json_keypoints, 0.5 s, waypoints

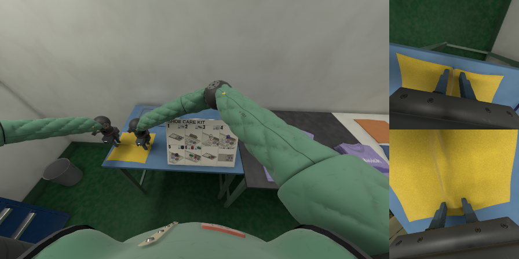R 658 338 13, 0 0 -100, 100 -9 0, 35. L 676 550 14, 0 0 -100, 100 -8 0, 25. Base. Head 0 48. Camera 142 8 773, 66 -1 -75, 0 -100 1
{"right": {"points": [658.0, 338.2, 133.4, 630.2, 340.3, 13.4, 685.3, 335.5, 13.3]}, "left": {"points": [676.5, 550.4, 133.6, 698.8, 548.4, 13.6, 654.2, 552.2, 13.6]}, "base": [0.0, 0.0, 0.000], "head": [-0.002, 0.839]}

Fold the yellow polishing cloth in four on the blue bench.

{"right": {"points": [657.4, 338.1, 130.6, 639.3, 340.0, 10.7, 674.8, 336.9, 10.6]}, "left": {"points": [675.7, 549.7, 131.6, 689.6, 548.1, 11.6, 661.7, 550.5, 11.6]}}
